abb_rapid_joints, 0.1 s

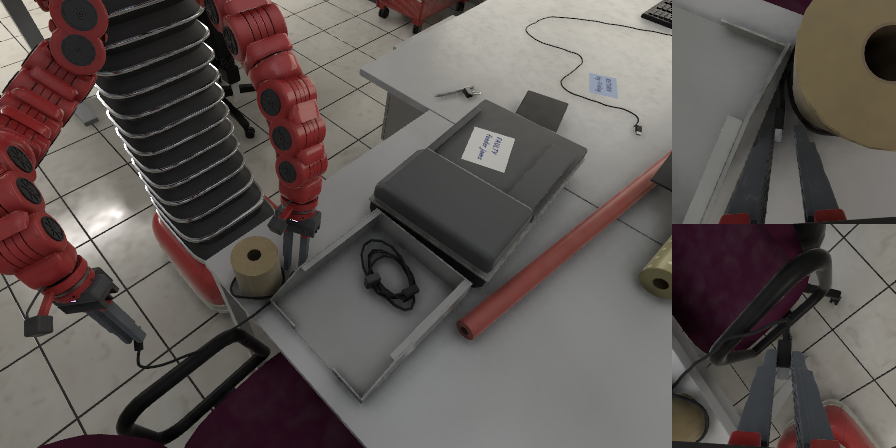R joints 11 8 28 20 66 -30 -150, 564 -418 64, 36 10 -93, -67 -66 -33, 14. L joints -59 30 25 -10 25 -14 107, 626 -109 21, 16 -28 -95, -89 -46 -2, 20. Torso joints 703. Camera 981 -352 730, -42 43 -80, 69 72 2
T_ROB_R: MoveAbsJ [10.9,7.9,28.5,20.1,66.1,-29.9,-150.2], vmax, fine, tool0;
T_ROB_R: g_MoveTo 14.0;
T_ROB_L: MoveAbsJ [-58.8,29.5,25.4,-9.7,25.0,-13.6,107.3], vmax, fine, tool0;
T_ROB_L: g_MoveTo 20.0;
Set_torso [703.4];

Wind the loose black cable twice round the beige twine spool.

T_ROB_R: MoveAbsJ [10.9,7.9,28.5,20.2,66.1,-29.9,-150.1], vmax, fine, tool0;
T_ROB_R: g_MoveTo 0.1;
T_ROB_L: MoveAbsJ [-60.2,31.2,28.2,-10.9,20.7,-13.1,106.8], vmax, fine, tool0;
